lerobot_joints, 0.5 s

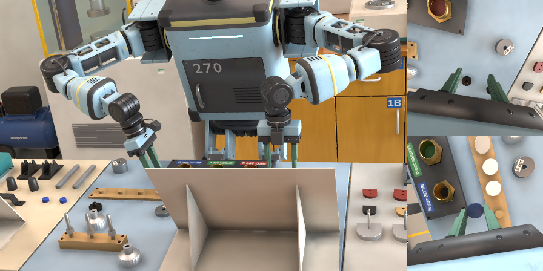R joints 97 53 -96 120 -100 63 -20, 402 -167 62, 1 29 -96, 100 -5 0, 37. L joints 108 50 -97 113 -96 81 -117, 447 229 111, 0 -1 -100, 0 100 -1, 58. Torso joints 449. Base. Camera 1873 500 862, -87 -29 -41, -27 96 -12
{"right_j1.pos": 97.2, "right_j2.pos": 52.8, "right_j3.pos": -96.1, "right_j4.pos": 120.2, "right_j5.pos": -100.5, "right_j6.pos": 63.4, "right_j7.pos": -20.0, "right_grip.pos": 34, "left_j1.pos": 108.0, "left_j2.pos": 50.4, "left_j3.pos": -97.3, "left_j4.pos": 113.3, "left_j5.pos": -96.0, "left_j6.pos": 81.3, "left_j7.pos": -116.6, "left_grip.pos": 53, "t1.pos": 448.5, "forward.pos": 0.0, "left.pos": 0.0, "turn_left.pos": 0.0}

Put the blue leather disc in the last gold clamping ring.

{"right_j1.pos": 101.5, "right_j2.pos": 33.0, "right_j3.pos": -101.0, "right_j4.pos": 128.2, "right_j5.pos": -106.8, "right_j6.pos": 82.1, "right_j7.pos": -13.8, "right_grip.pos": 30, "left_j1.pos": 108.0, "left_j2.pos": 50.3, "left_j3.pos": -97.3, "left_j4.pos": 113.3, "left_j5.pos": -96.0, "left_j6.pos": 81.3, "left_j7.pos": -116.5, "left_grip.pos": 53, "t1.pos": 448.5, "forward.pos": 0.0, "left.pos": 0.0, "turn_left.pos": 0.0}
